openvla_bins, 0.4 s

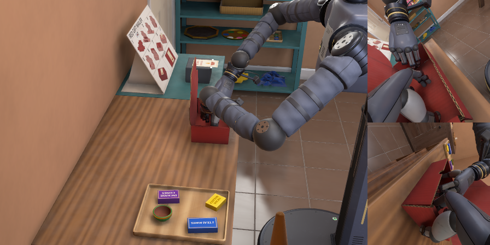R 119 -53 1914, -53 68 51, -13 53 -84, 14, tips 15 26 125, 24 55 126, 6 55 125, -10 42 65, -22 39 60. L 113 26 1807, -1 86 52, -12 51 -85, 66, tips 14 -7 124, 23 -89 125, 6 -89 125, -10 -41 65, -21 -39 58. Base. Camera 1763, 0 -86 -51

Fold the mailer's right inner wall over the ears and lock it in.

128 126 129 110 117 125 0 131 156 116 125 117 122 127 118 121 128 129 126 129 129 126 128 128 128 128 128 128 181 128 128 128 128 128 128 128 128 128 128 128 128 128 128 128 128 128 128
